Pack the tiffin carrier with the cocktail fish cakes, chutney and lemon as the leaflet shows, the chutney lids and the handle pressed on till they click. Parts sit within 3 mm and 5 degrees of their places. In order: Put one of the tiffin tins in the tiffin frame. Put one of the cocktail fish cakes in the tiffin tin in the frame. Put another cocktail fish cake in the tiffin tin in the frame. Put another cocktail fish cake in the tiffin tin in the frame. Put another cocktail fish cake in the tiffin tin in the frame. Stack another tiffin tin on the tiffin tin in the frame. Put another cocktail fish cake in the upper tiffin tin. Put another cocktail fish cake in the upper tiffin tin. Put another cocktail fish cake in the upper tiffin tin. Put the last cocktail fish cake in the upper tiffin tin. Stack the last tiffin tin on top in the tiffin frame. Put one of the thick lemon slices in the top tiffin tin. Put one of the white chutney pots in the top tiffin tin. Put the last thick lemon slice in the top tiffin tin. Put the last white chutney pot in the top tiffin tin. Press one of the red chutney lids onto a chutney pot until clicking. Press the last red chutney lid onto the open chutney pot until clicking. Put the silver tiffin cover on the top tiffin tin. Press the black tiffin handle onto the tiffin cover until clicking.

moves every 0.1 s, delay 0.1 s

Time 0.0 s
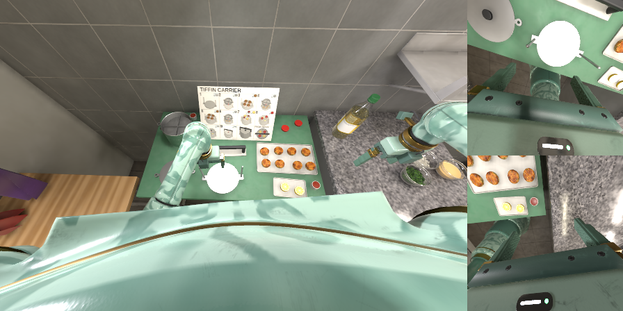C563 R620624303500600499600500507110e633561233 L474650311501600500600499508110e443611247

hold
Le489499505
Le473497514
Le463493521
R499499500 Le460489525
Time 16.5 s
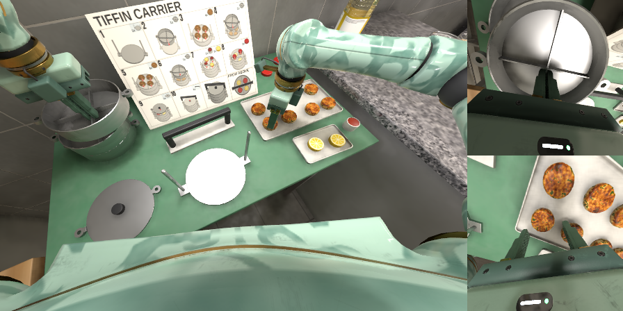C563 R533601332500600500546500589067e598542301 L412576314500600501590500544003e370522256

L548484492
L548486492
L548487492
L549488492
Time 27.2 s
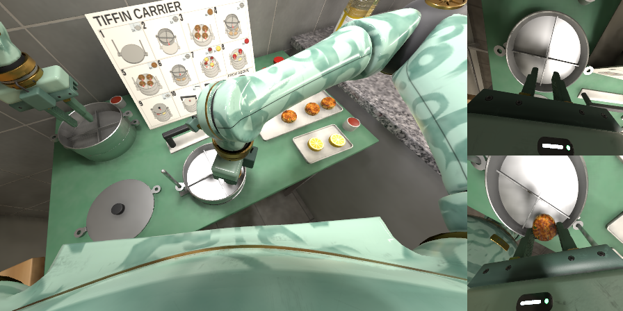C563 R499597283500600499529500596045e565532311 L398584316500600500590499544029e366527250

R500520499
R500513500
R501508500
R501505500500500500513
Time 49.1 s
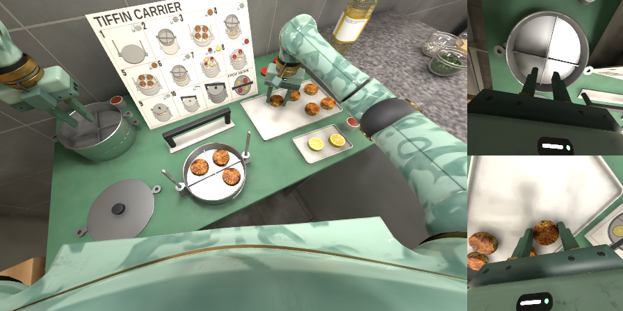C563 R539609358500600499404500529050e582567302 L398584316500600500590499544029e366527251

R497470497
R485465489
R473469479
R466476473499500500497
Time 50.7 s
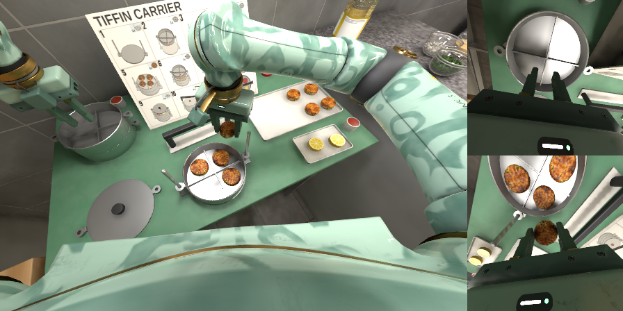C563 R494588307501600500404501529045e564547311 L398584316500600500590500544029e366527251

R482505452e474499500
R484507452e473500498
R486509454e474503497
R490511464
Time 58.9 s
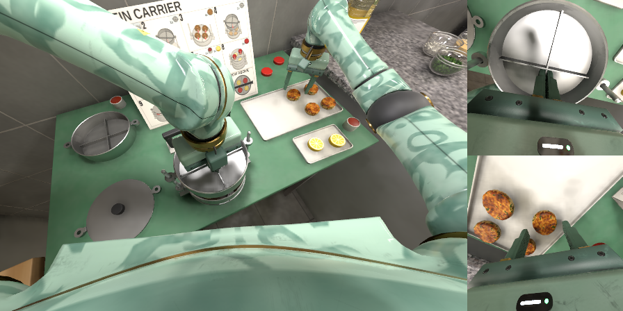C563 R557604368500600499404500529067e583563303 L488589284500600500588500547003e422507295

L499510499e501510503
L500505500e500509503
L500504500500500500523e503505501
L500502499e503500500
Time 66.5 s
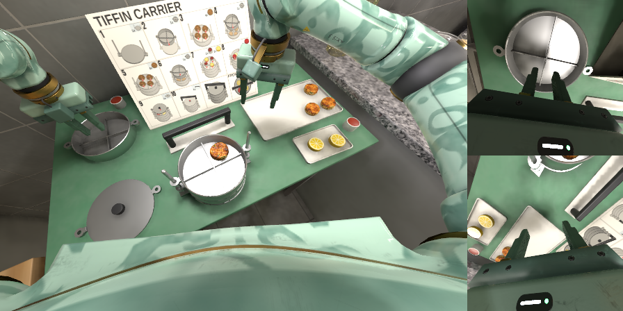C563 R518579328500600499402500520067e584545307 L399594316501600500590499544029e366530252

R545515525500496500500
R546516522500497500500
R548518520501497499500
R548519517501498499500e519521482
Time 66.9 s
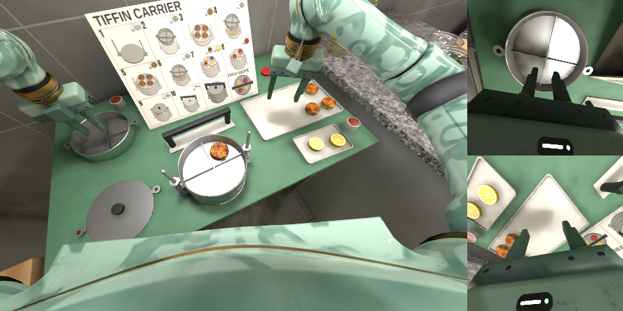C563 R538586339500600499401500514067e596553301 L399594316501600500590499544029e366530251

R547520514
R547522512500499500500
R545524510
R535523506501500499500
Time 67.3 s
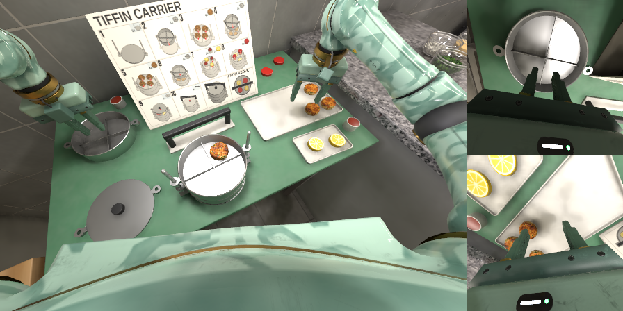C563 R559595346500600499401500512067e604561293 L399594316501600500590499544029e366530252

R522520503
R510511501
R503503500
hold
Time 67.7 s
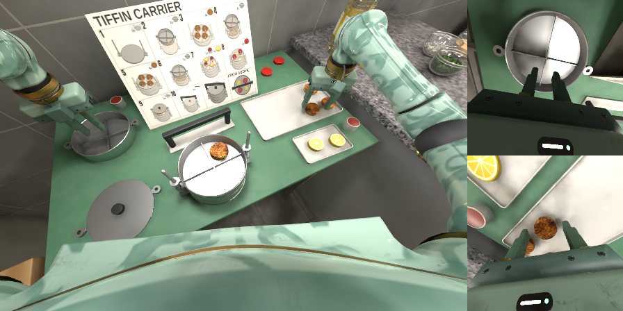C563 R570604348500600499401500512067e606567288 L399594316501600500590499544029e366530251

hold
R499506500
R499511500500500500497
R500512500
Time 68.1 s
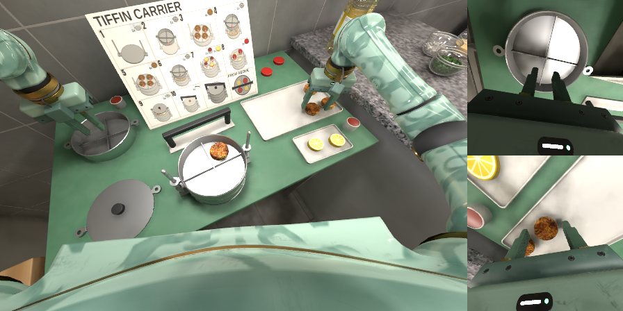C563 R570606348500600499401501512064e606568288 L399594316501600500590499544029e366530252

R500510500500500500497
hold
R499501499500500500497
hold
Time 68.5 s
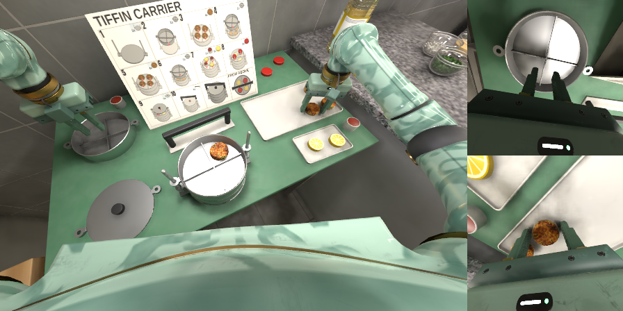C563 R570609348501600499401501512057e605570287 L399594316501600500590499544029e366530251

R500500500500500500497
hold
R500499500501500500497
hold
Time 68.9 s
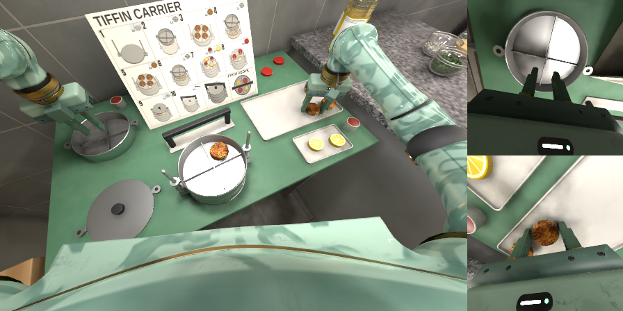C563 R570609348501600499401501512055e605570287 L399594316501600500590499544029e366530251

R501499499500500500497
hold
R500497499
R498484497500500500497
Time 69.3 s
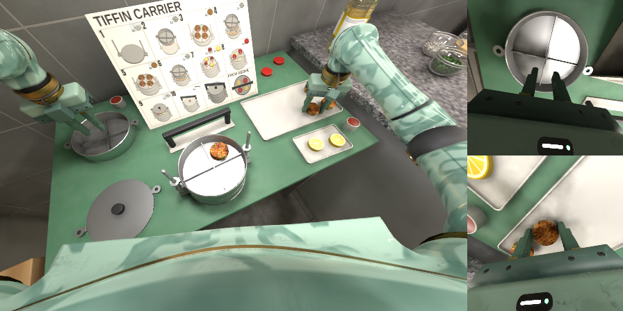C563 R571609348501600499401501512050e605570287 L399594316501600500590499544029e366530251

R496471493
R489469479
R480472465500501500500
R476476458499502500497e513483496
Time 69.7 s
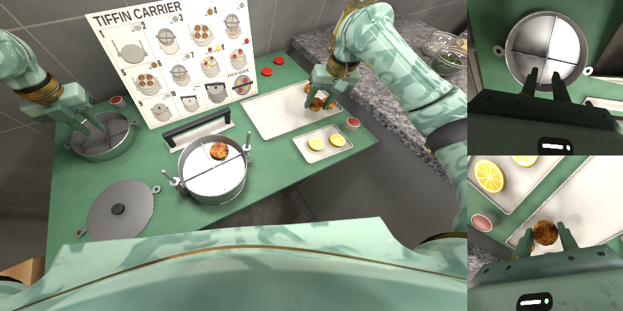C563 R567598341501600500401501512048e609564287 L399594316501600500590499544029e366530251

R474479456499503501500
R472482456
R470483457498502500500
R468483458498503500500
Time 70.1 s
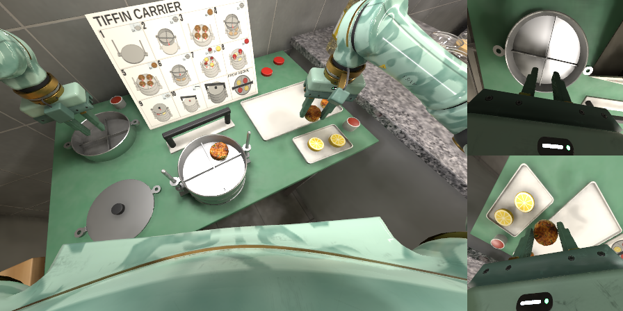C563 R555589323500600501401500515046e614556286 L399594316501600500590499544029e366530252

R466484460499503500497
R465485461
R463486461499502501500
R461487463499503501500e469485525
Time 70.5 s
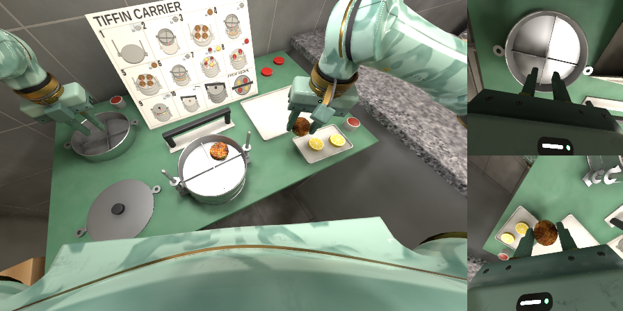C563 R540582306501600500402501519045e609547293 L399594316500600500590500544029e366530252

R459488465
R456489467499502500500
R455490469499503500500
R454492471e444486520
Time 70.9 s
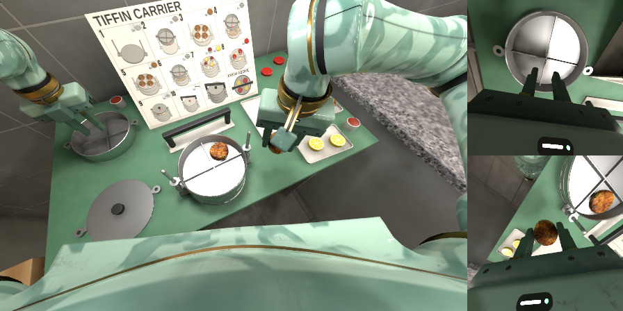C563 R521577291501600500403501523045e593539304 L399594316500600500590500544029e366530251

R452494474499502501500e442490515
R450497476499503501500e440492510
R449501478e441496505
R450507482500502501500e443503500
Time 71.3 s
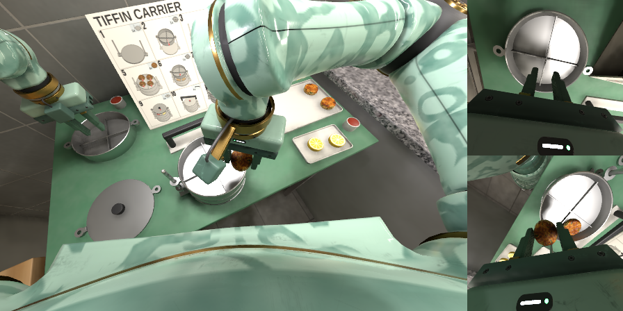C563 R500576280502600499404502526045e567533311 L399594317500600500590500544029e366530252

R453514485500502501500
R466520490
R481521494500501502500
R493514497
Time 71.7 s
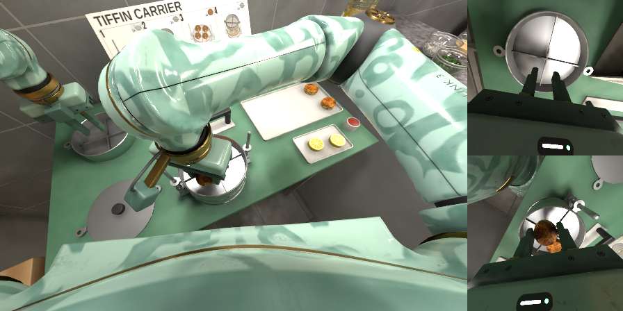C563 R484583275502600499404502528045e546536311 L399594316501600500590499544029e367530252

R498504499 L501499500
hold
hold
R500509500
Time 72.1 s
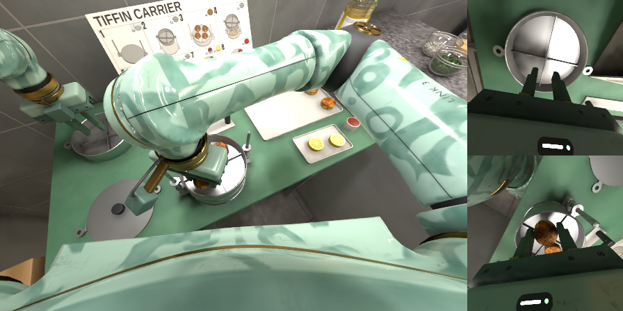C563 R482585275500600499404501529045e545539310 L399594317501600500590499544029e366530252

R500519501
R500523500e501524498
R500522499e501524497
R500516499
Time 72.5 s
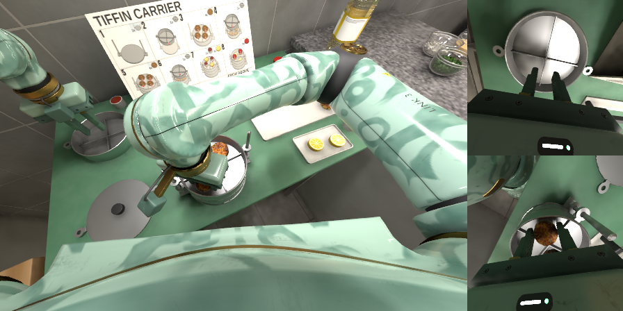C563 R482593275501600499404501529045e545546309 L399594316501600500590499544029e366530252

R500509500500500500513
R501504500
hold
hold
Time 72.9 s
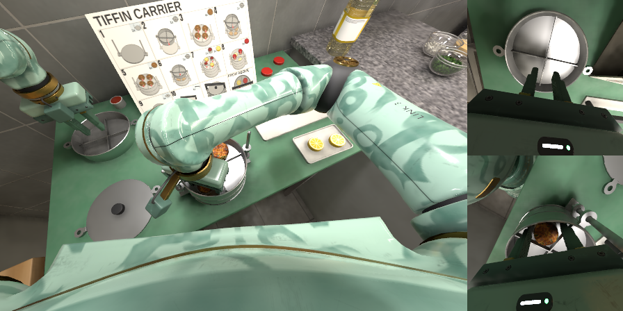C563 R482597275501600499404501529058e545551309 L399594317501600500590499544029e366530252

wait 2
R500486500
R500472499
R500465499
R503465502500502500500e501470502
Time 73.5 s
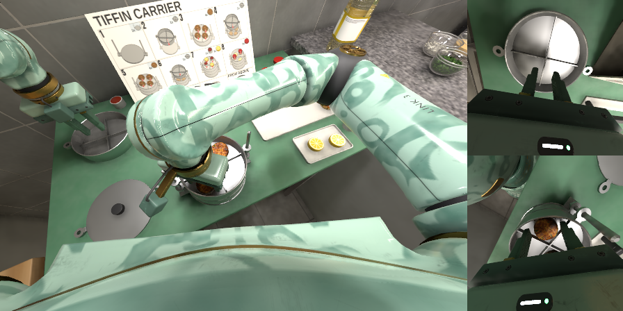C563 R482591275500600499404501529058e545545310 L399594316501600500590499544029e366530252

R515474515500506500500e520480504
R528486529500510500508e539490505
R535496536499512500500e547498503
R535500537500513499500e546503500
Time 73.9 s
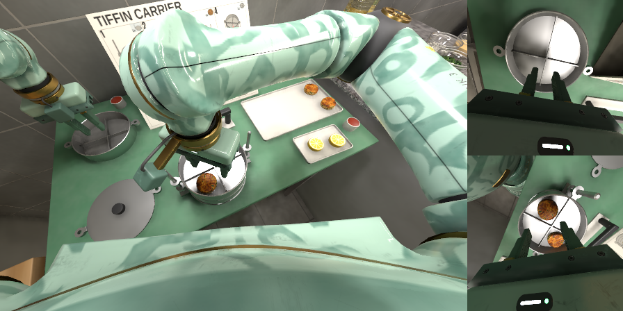C563 R489580282500600500407500537062e554536312 L399594317501600500590499544029e367530252

R535503536500513499500e545505497
R535504536500512500500e544505494
R535505537500512500500e541506492
R535505537501513499500e537507490
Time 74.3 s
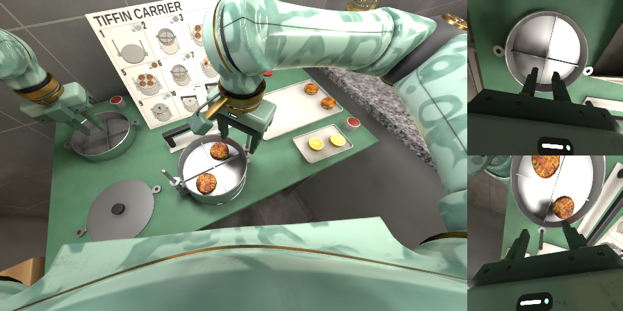C563 R504580298500600499416500554066e575538310 L399594316501600500590499544029e366530252

R535506536501513499500
R535506536501513499500
R535507536500512499500
R535507537500512500500
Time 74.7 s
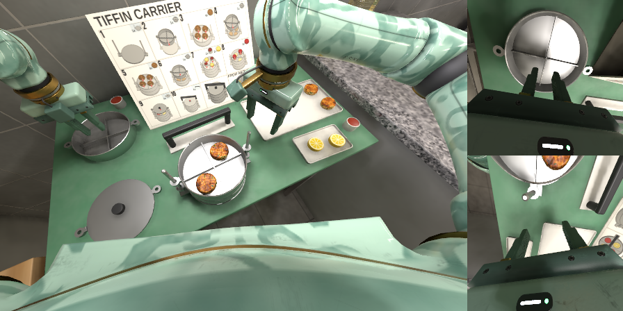C563 R520583315500600499428501570066e590541306 L399594317501600500590499544029e366530252

R535508536501513500500
R534507536501513499500
R534508536501512499500
R534509536501512500500e509510493
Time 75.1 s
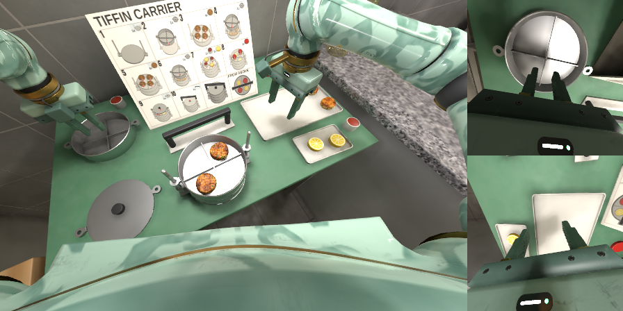C563 R535587331500600499443501582066e599544301 L399594317501600500590499544029e366530252

R534509536501513500500e506510495
R534509536501513500500e502507498
R534510537501513499500
R534510536501512499500
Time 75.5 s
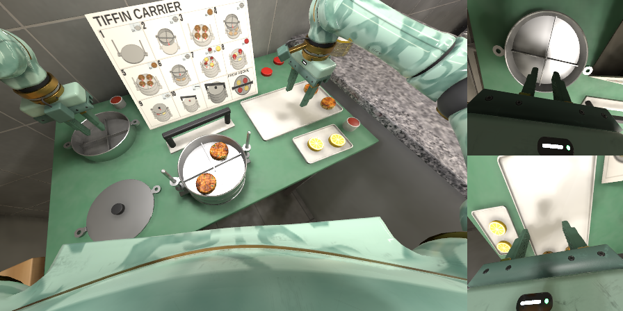C563 R551591347500600498460501592066e602547298 L399594317501600500590499544029e366530252

R533511536501512500500
R532512536501513500500
R532514536501513499500
R530515534502512499500
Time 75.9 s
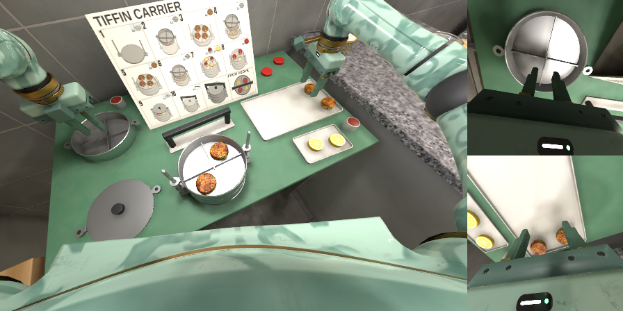C563 R566596363500600498479502598066e599549300 L399594317500600500590499544029e366530252

R523515526502509500500
R515514517501507500500
R506508509501504499500
R500502503
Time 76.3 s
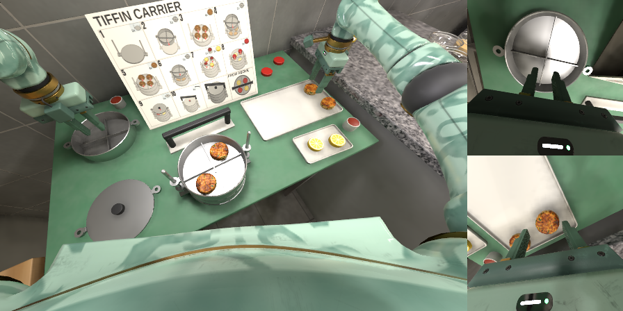C563 R577603374500600498494502600066e590550304 L399594317500600500590499544029e366530252

hold
hold
hold
hold
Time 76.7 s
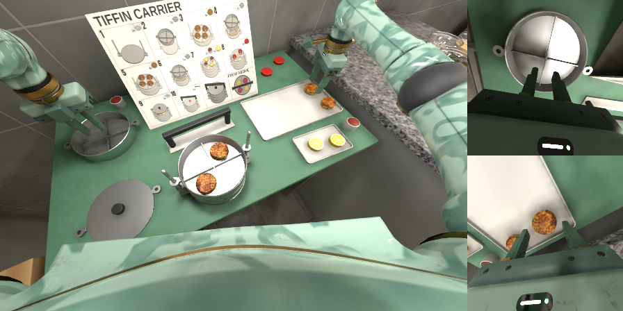C563 R577604375501600499495501600066e590550304 L399594317501600500590499544029e366530252

R499505500
R499510500500500500497
R499511499
R499509499501500500497
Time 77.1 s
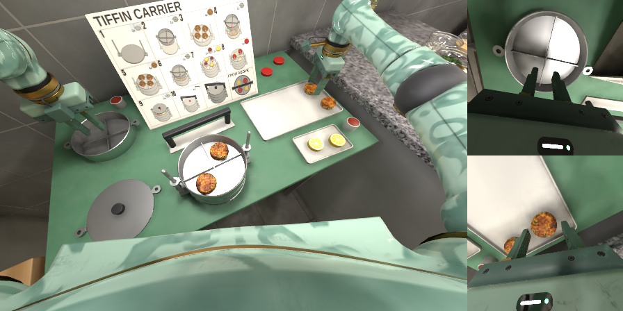C563 R577607375501600499495501600063e589551304 L399594317501600500590499544029e366530252

R500505500
R500501500500500500497
hold
R500499499500500500497
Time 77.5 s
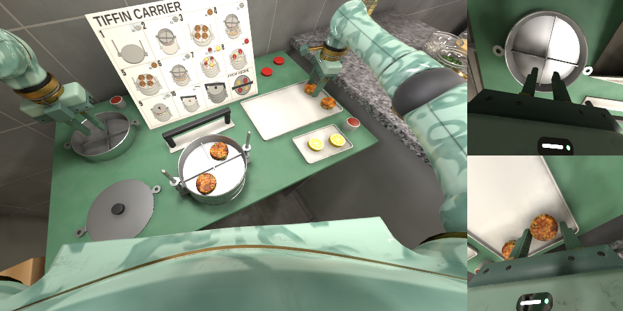C563 R577609375501600499495501600057e589552304 L399594317501600500590499544029e366530252

hold
R500500500500500500497
hold
R500500500500500500497
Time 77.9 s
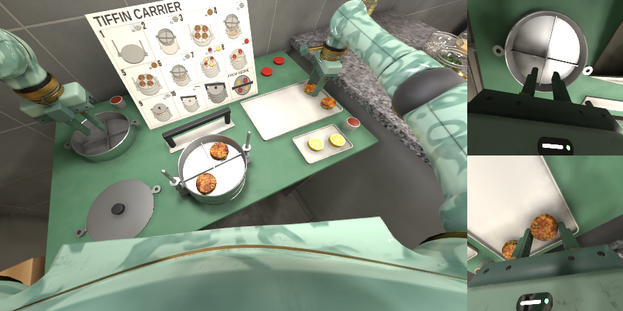C563 R577609375501600499495501600051e589552304 L399594317501600500590499544029e366530252

R500497499
R499484498
R496469495
R487465484500500500497
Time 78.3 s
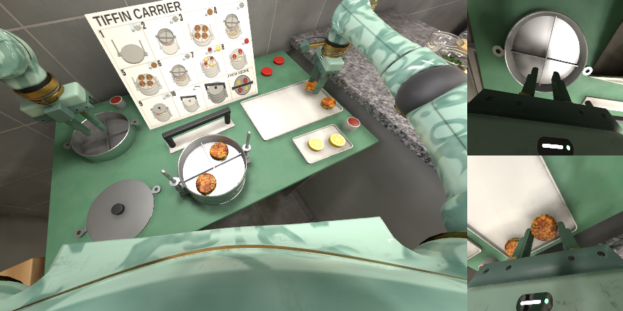C563 R576604375501600499495501600049e589551304 L399594316501600500590499544029e366530251

R476468471
R472472463
R471475459
R471478457499503501497
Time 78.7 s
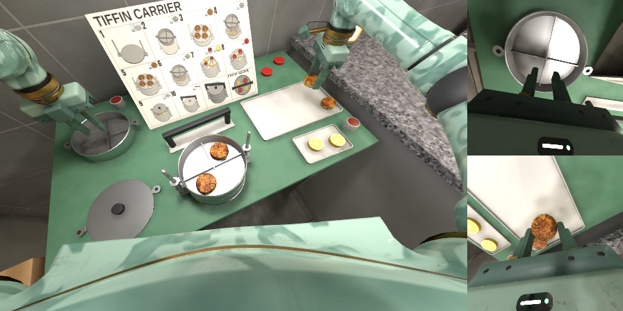C563 R568592365501600500495500600047e599548300 L399594317501600500590499544029e366530252

R472480456499505501500
R475481454498505501500
R476482452498506500500
R478484451498506500500
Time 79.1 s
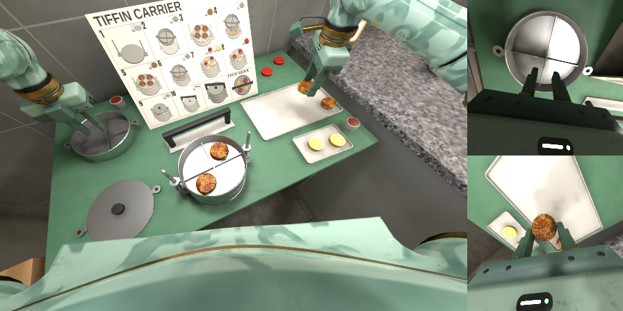C563 R554582343501600501502499600046e607542296 L399594317501600500590499544029e366530252

R479485450499506501500
R480486450499506501497
R480486450498506500500
R479488449498506500500
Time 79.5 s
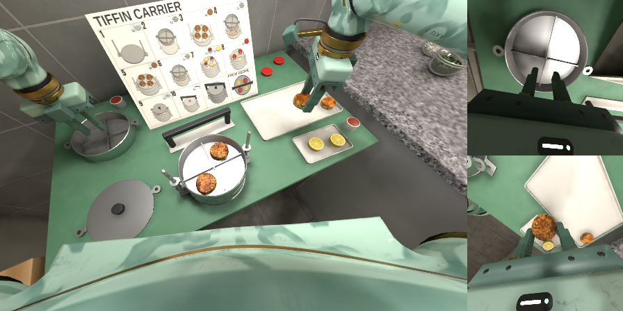C563 R545575322500600501511499599045e610534293 L399594317501600500590499544029e366530252

R477489450499506500500
R475491451499506500500
R471493453499506500500
R465496458499507501500
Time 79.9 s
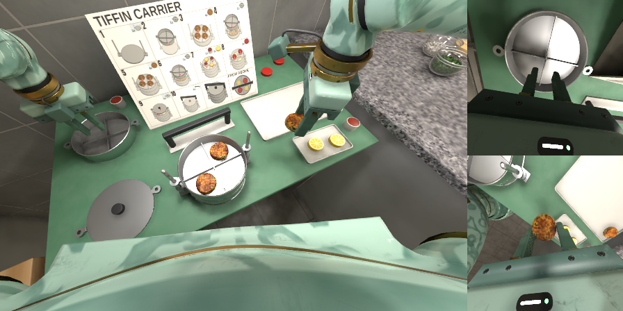C563 R536571303501600501519499598044e607525295 L399594317501600500590499544029e366530252

R460499463498506501500e457484521
R455504471498504500500e448491524
R451509479499503501500e442498522
R451517488500502501500e443506518
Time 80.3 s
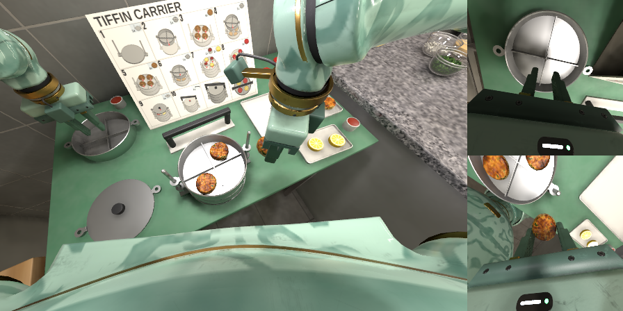C563 R516571286501600500528500596044e589518304 L399594317500600500590500544029e366530252

R455524494e449516514
R469527497
R483525499
R493515500
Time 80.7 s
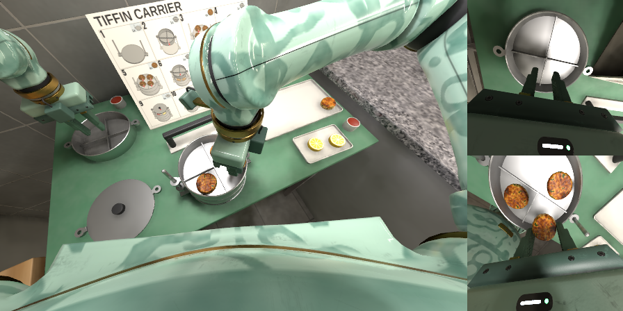C563 R500582284502600500529500596044e568523310 L399594317501600500590499544029e367530252

R498505499
hold
hold
R500509500
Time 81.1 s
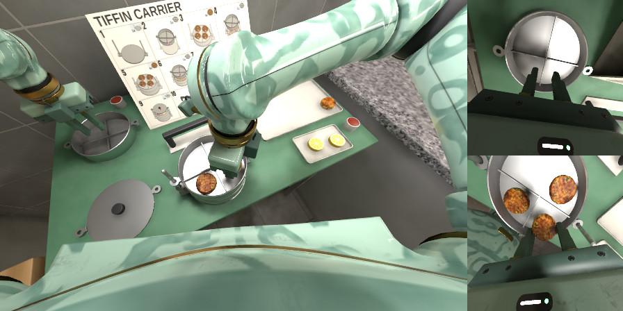C563 R499585284501600500529500596044e566526311 L399594317501600500590499544029e366530252

R499519499
R499523499
R500523499
R501517499500500501500
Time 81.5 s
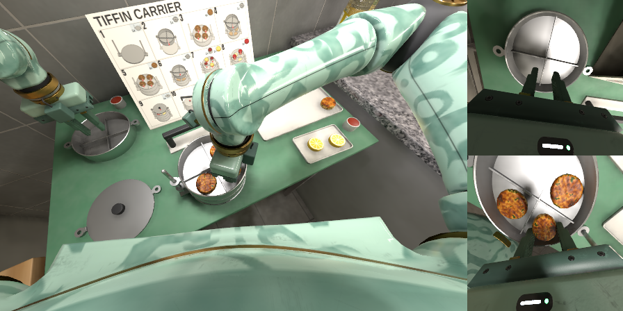C563 R499593283501600500529500596044e565532311 L399594317501600500590499544029e366530252

R501509500500500501514
R500503500
Re499505500
hold
